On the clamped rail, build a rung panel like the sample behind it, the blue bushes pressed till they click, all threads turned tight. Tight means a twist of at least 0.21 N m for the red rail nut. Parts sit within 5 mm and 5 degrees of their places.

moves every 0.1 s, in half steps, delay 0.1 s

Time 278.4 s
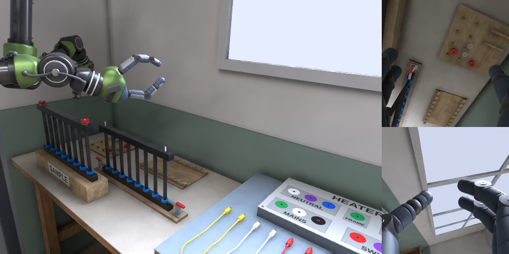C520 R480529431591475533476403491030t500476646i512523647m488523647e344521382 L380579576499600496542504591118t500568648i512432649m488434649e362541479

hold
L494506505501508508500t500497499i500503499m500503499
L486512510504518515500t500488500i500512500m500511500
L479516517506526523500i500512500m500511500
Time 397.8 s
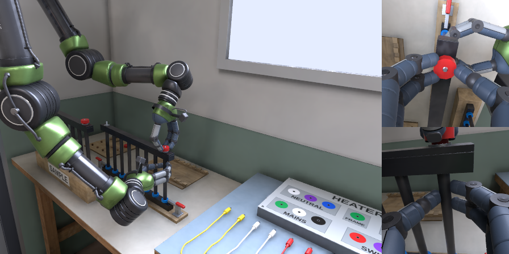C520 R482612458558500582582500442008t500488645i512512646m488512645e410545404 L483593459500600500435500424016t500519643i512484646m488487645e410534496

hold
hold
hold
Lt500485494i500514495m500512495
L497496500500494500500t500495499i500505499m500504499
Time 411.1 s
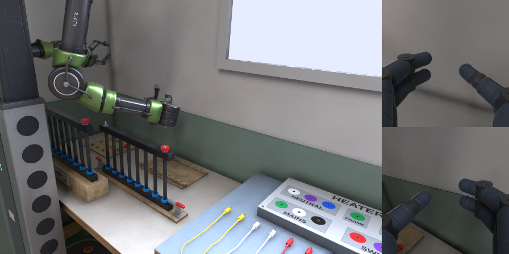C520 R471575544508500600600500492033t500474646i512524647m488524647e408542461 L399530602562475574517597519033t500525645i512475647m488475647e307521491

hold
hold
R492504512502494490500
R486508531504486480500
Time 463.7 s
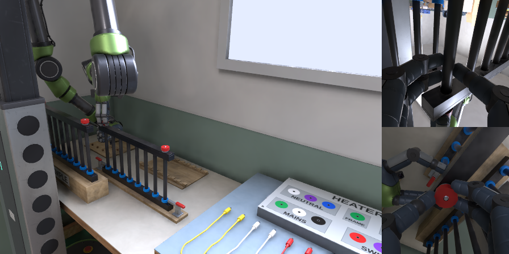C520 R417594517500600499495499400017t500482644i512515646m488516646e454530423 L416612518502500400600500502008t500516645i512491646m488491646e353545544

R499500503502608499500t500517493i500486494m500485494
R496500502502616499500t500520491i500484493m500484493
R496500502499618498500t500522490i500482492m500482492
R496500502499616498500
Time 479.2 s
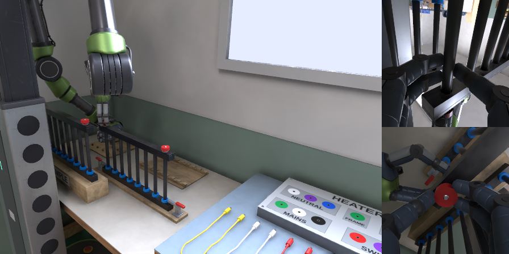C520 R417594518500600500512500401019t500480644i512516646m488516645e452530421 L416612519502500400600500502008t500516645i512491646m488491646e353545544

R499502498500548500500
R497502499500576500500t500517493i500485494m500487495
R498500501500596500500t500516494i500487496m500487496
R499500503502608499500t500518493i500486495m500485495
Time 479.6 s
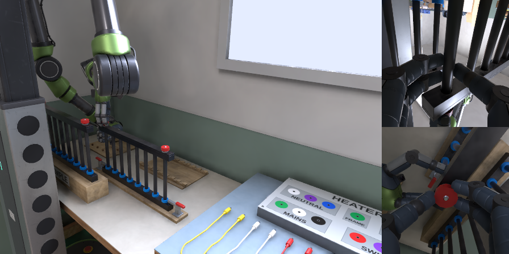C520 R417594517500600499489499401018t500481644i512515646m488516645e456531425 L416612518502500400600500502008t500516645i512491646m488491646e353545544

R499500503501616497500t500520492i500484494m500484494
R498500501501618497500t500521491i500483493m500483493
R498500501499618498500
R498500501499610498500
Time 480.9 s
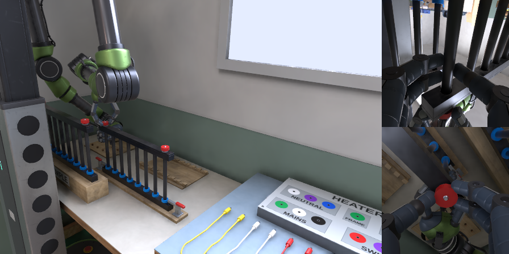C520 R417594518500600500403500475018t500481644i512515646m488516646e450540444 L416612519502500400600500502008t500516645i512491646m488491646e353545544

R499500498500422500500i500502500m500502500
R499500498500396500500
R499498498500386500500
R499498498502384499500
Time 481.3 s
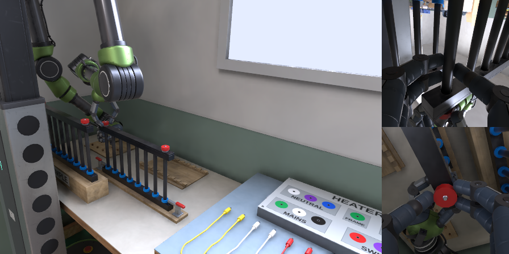C520 R417594518500600499420499441023t500478644i512518646m488518646e455537439 L416612519502500400600500502008t500516645i512491646m488492646e353545544

R499498498503386501500
R499500498501394502500
R499500498501400502500
R498498501503422501500
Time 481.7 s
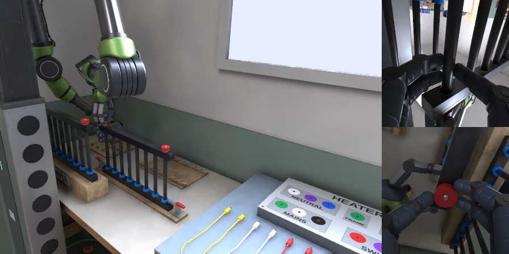C520 R417594517501600498478499403023t500478644i512518646m488518646e457532428 L416612519502500400600500502008t500516645i512491646m488491646e353545544

R499498503503456501500
R499498503
Rt500502500
hold
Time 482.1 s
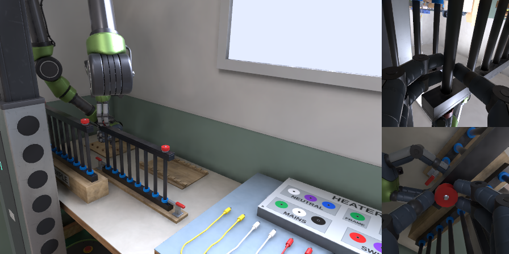C520 R417594518500600499512499401023t500479644i512518646m488519646e452530421 L416612519502500400600500502008t500516645i512491646m488491646e353545544

hold
Rt500497502i500496501m500497501
Ri500501501
Rt500497501i500501500m500496500
Rt500508497i500493497m500495498
Rt500518493i500486495m500488495
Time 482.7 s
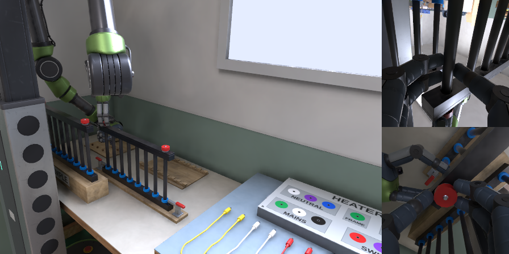C520 R417594518500600499512499401023t500477646i512518647m488517647e452530421 L416612519502500400600500502008t500516645i512491646m488492646e353545544

Rt500525489i500480492m500483492
Rt500516494i500486495m500487495
Rt500514495m500488496
Li500518490m500523487
R497500499i500487495
R497502499500516500500
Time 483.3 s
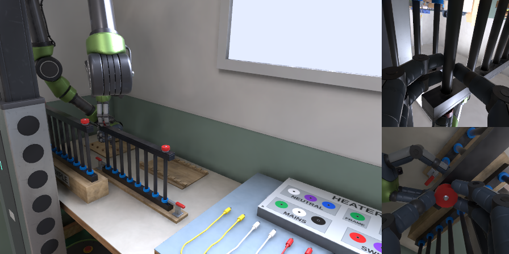C520 R417594518500600499512499401017t500481644i512515646m488515646e452530421 L416612519502500400600500502007t500516645i512491646m488492646e353545544

R499502498500546500500
R499500498500576500500
R498500501502596499500t500517493i500485494m500486494
R499500503502608499500t500519492i500484494m500485494
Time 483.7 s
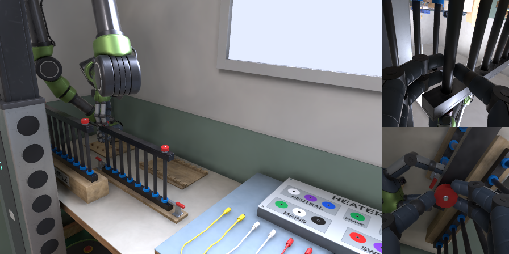C520 R417594517500600499481499402017t500481644i512515646m488515646e456531425 L416612518502500400600500502008t500516645i512491645m488492646e353545544

R499500503501616497500t500522490i500482492m500483492
R498500501501618497500m500483493
R496500502501618497500
R497500499499610498500i500482493
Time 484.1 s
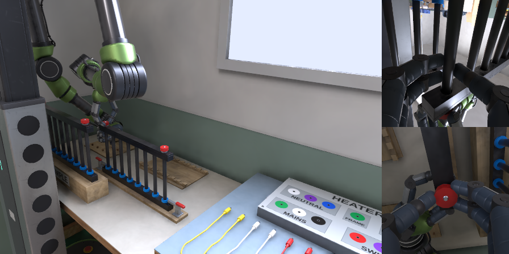C520 R417594518500600500422500437016t500482644i512515645m488515646e456536437 L416612519502500400600500502007t500516645i512491645m488492645e353545544

R497500499499576498500
R497500499499538498500
hold
R499500498498504501500
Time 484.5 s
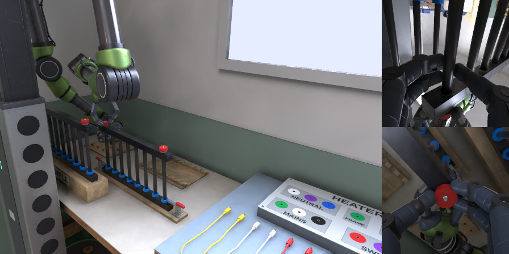C520 R417594518501600500403501474016t500482644i512514646m488515646e451540444 L416612519502500400600500502007t500516645i512491645m488492645e353545544

hold
R497500499500502500500
hold
hold
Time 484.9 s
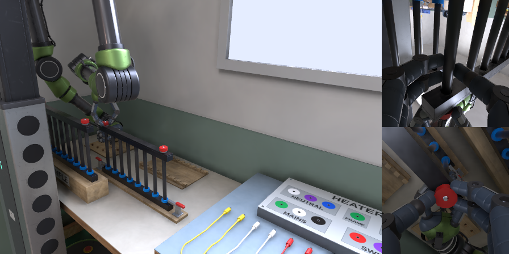C520 R417594518500600500403500475016t500482644i512514646m488515646e450540444 L416612519502500400600500502007t500516645i512491645m488492645e353545544

Rt500516493i500487495m500487495
R500498500500494500500t500506498i500495498m500496498
R498498501500462500500t500499500i500501500m500501500
R499498498500424500500t500498500i500502500m500502500
R499498498500396500500t500498500i500503500m500503500
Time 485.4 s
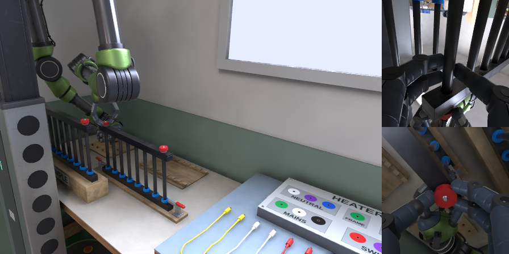C520 R417594518500600499405500468018t500480644i512515646m488516646e451540443 L416612519502500400600500502007t500516645i512491645m488492645e353545544

R499498498500386500500
R499500498501384502500i500501500
R499500498501386502500
R499500498503394501500
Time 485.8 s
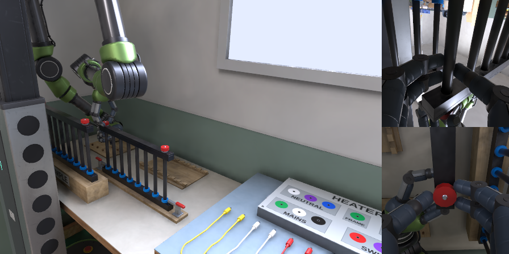C520 R417594518500600498446499416024t500478644i512518646m488518646e457535434 L416612519502500400600500502007t500516645i512491645m488492645e353545544

R499498498503400501500
R498498501503424501500
R499498503503456501500 Li500517492
hold
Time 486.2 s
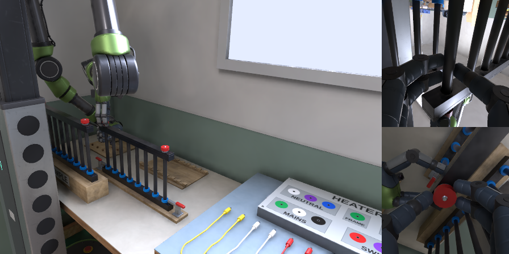C520 R417594517501600499505499400024t500477644i512518646m488518646e454530423 L416612519502500400600500502007t500516645i512491645m488492645e353545544

Rt500502500
hold
hold
Rt500497501i500501500m500497501
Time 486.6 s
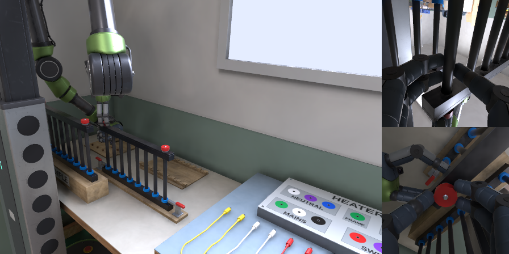C520 R417594518500600500512500401023t500479644i512519646m488518646e452530421 L416612519502500400600500502007t500516645i512491645m488492645e353545544

hold
Rm500497501
R500500500m500495500
Rt500514495i500490497m500489496
Rt500529487i500478492m500478490
Rt500537478i500471486m500471483
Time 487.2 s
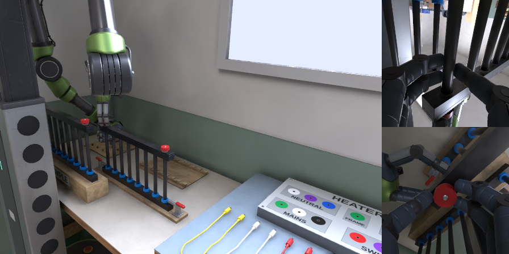C520 R417594518500600500512500401021t500478645i512518646m488515647e452530421 L416612519502500400600500502007t500516645i512491645m488492645e353545544

Rt500530484i500477489m500475487
Rt500526486i500478490m500477488
Rt500529484i500475488m500474486
R498500501500510500500t500533481i500473486m500472484
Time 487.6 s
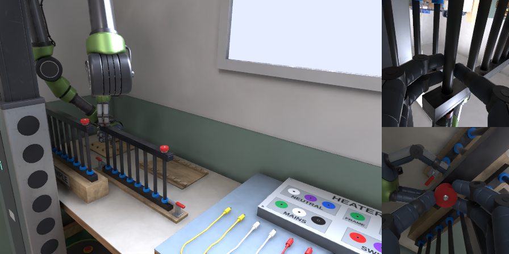C520 R417594518500600499512499401016t500482643i512516645m488514646e452530421 L416612519502500400600500502007t500516645i512492645m488492645e353545544

R498500501500528500500
R498500501502542499500
R500500500502550499500m500472485
R500498500502546499500
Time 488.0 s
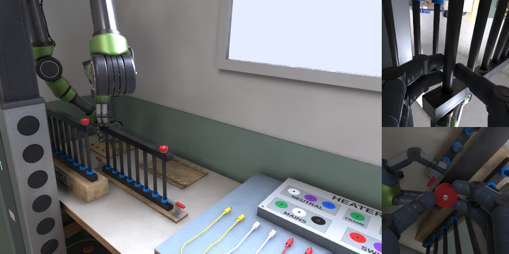C520 R417594518500600499499499400016t500482643i512516645m488513646e454530424 L416612519502500400600500502007t500516645i512492645m488492645e353545544

R500498500500536500500
R500500500500526500500
R499500498502520499500
R499498498502520499500
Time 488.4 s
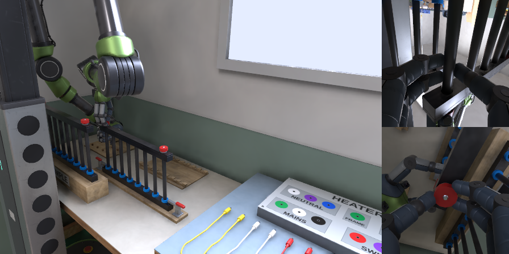C520 R417594518500600499476499403016t500482643i512516645m488514646e457532428 L416612519502500400600500502007t500517645i512492645m488492645e353545544

R499500498500500500500 Lm500521489
hold
hold
hold
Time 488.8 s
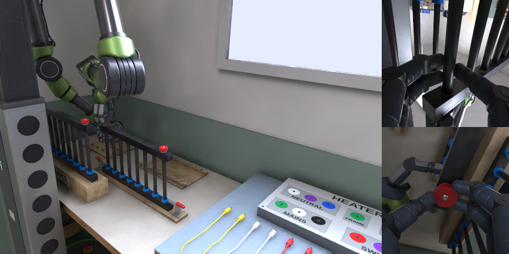C520 R417594518500600499474499404016t500482643i512516645m488513646e457532428 L416612519502500400600500502008t500517645i512492645m488492645e353545544

hold
Rt500531483i500474488m500473486 Lt500478490i500516492
R500498500t500516493i500487495m500486494 L498500501t500489496i500508497m500510496
R498494501t500499500i500500501m500500501 Lt500501500i500500501m500500501
R497474499t500499500i500501500m500501500 L499500503t500501500i500498500m500498500
R493448499t500498500i500503500m500502500 Lt500502500i500497500m500497500
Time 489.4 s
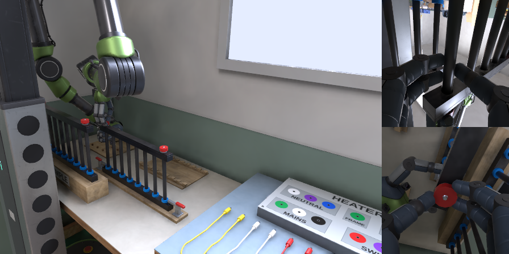C520 R417594518500600499474499403018t500480643i512516645m488514646e457532428 L416612519502500400600500502009t500518646i512491646m488492646e353545544

R475428498t500498500i500503499m500503499 L499498503t500503499i500496499m500497499
R454420495t500497500i500505500m500509500 L501498506t500506500i500491500m500490500
R431424494t500497501i500505501 L499498522t500505500
R424434493i500504501 L501498544t500501500i500493501
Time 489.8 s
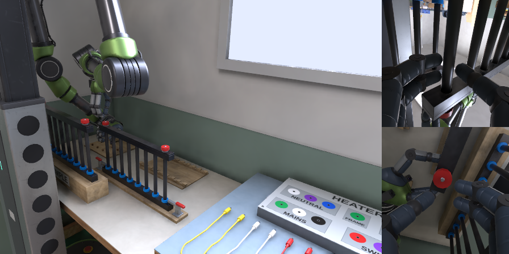C520 R414583518500600500474500404024t500478644i512520645m488518646e460533432 L416612519502500400600500502018t500522645i512486645m488487646e353545544

R429448495t500498501i500503501m500503500 L501490568m500496501
R445462495t500498501 L502478585t500498500
R467478495m500501500 L499464589
L497454583
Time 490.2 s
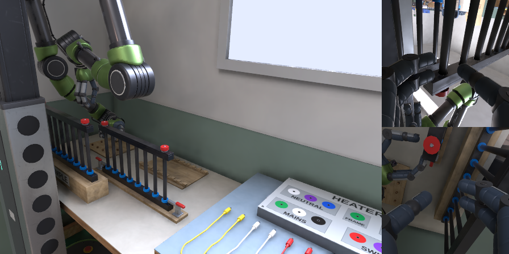C520 R402573517500600500474500404032t500475645i512524646m488524646e460538445 L417610530502500400600500502026t500523645i512480646m488480646e356545549

R495498498i500501500 L497456565i500499500
L499466549
L499480527
L499490512
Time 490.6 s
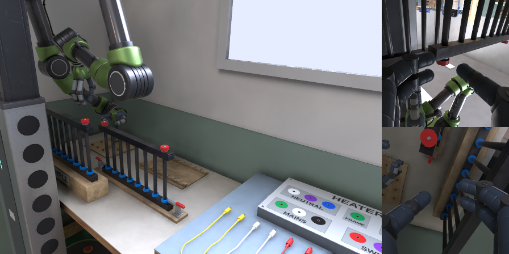C520 R400572517500600500474500404033t500474645i512525646m488524646e459539447 L417603543502500400600500502026t500522645i512479646m488479647e356544551

hold
hold
hold
hold
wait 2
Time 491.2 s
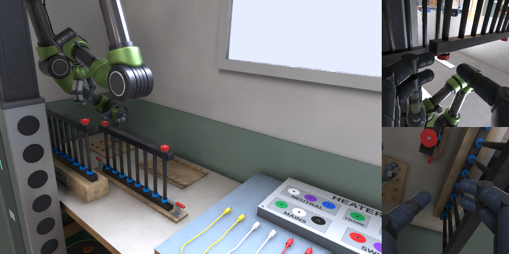C520 R400572517500600499474499404033t500474645i512525646m488524646e459539447 L417602545502500400600500502026t500522645i512479646m488479647e357544552

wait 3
L496498497
hold
hold
L499500498
hold
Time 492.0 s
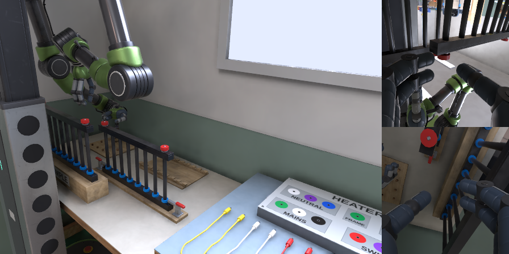C520 R400572517500600499474499404033t500474645i512525646m488524646e459539447 L416602545502500400600500502026t500522645i512479646m488479647e356544551

hold
hold
hold
hold
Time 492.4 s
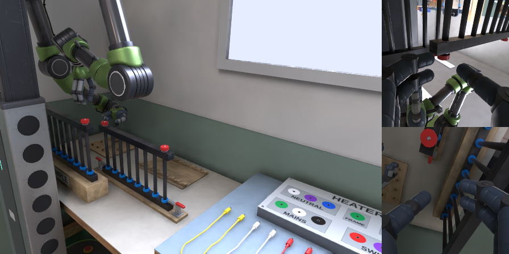C520 R400572517500600499474499404033t500474645i512525646m488524646e459539447 L416602545502500400600500502026t500522645i512479646m488479647e356544551

hold
hold
hold
hold
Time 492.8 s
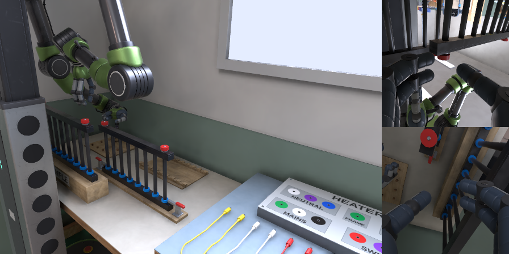C520 R400572517500600499474499404033t500474645i512525646m488524646e459539447 L416602545502500400600500502026t500522645i512479646m488479647e356544551

done
